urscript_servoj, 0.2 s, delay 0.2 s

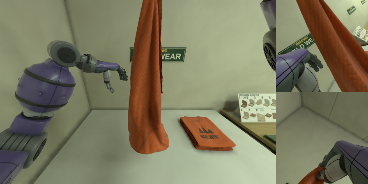R joints 130 19 -48 74 -142 72 -143, 517 -63 1722, 87 15 -47, 46 8 88, 0, tips 14 39 125, 21 49 125, 5 48 126, -12 47 122. L joints 76 28 -22 104 62 -87 8, 519 90 1333, 32 -27 -91, -70 58 -42, 74, tips 15 -1 124, 21 -91 125, 4 -90 125, -13 -87 122. Torso joints 534. Base. Head 0 23. Camera 103 0 1466, 92 0 -39, 0 -100 0
servoj([2.2751, 0.3297, -0.8443, 1.2989, -2.4781, 1.2653, -2.4979]) # right
rq_move(255) # right
set_thumb([0.014, 0.039, 0.125]) # right
set_index([0.021, 0.049, 0.125]) # right
set_middle([0.005, 0.048, 0.126]) # right
set_ring([-0.012, 0.047, 0.122]) # right
servoj([1.3293, 0.4865, -0.3845, 1.8143, 1.0768, -1.5183, 0.1401]) # left
rq_move(58) # left
set_thumb([0.015, -0.001, 0.124]) # left
set_index([0.021, -0.091, 0.125]) # left
set_middle([0.004, -0.090, 0.125]) # left
set_ring([-0.013, -0.087, 0.122]) # left
set_torso([0.534])
set_base([0.000, 0.000, 0.0000])
set_head([-0.0016, 0.3985])

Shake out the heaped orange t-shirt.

set_thumb([0.021, 0.080, 0.102]) # right
set_index([0.018, 0.024, 0.112]) # right
set_middle([0.005, 0.034, 0.119]) # right
rq_move(60) # left
set_thumb([0.015, -0.002, 0.125]) # left
set_middle([0.004, -0.091, 0.125]) # left
set_ring([-0.012, -0.091, 0.122]) # left
